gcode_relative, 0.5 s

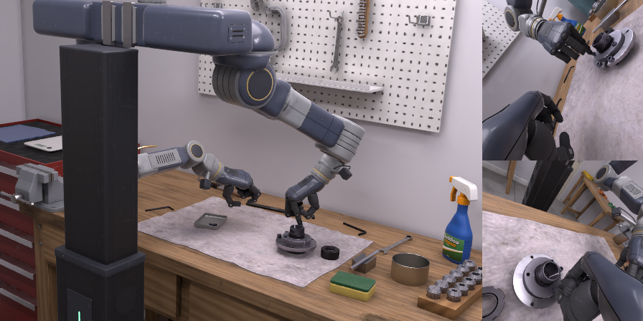R 487 -124 66, 0 0 -100, -78 62 0, 0, tips 21 44 80, 18 44 123, 6 44 74, -10 40 66, -22 39 60. L 494 71 72, 42 1 -91, -61 74 -27, 8, tips 17 -30 106, 18 -64 108, 7 -43 74, -10 -40 66, -21 -39 60. Base. Camera -932 -956 677, 78 57 -26, 60 -80 4

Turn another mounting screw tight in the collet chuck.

T1 G91 G1 X-4.7 Y-4.2 Z-2.7 A0.1 B-0.3 C-54.0 S0.0
T1 M100 (index) -1.4 4.6 1.1
T2 G91 G1 X0.3 Y-0.2 Z-0.2 A0.0 B0.0 C0.0 S8.6
